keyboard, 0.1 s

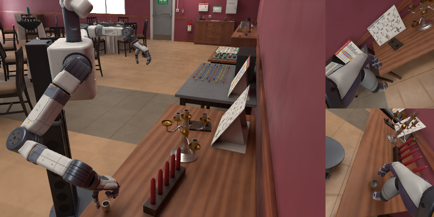R -210 709 737, 0 100 0, 63 0 78, 57, tips 15 11 125, 24 83 125, 6 83 125, -9 40 66, -22 39 59. L -134 396 1698, 0 100 0, -97 0 24, 55, tips 15 -12 125, 24 -82 125, 6 -82 126, -10 -40 66, -21 -39 59. Base. Camera 769, 1 40 92, 100 -2 0

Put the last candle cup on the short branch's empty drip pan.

-
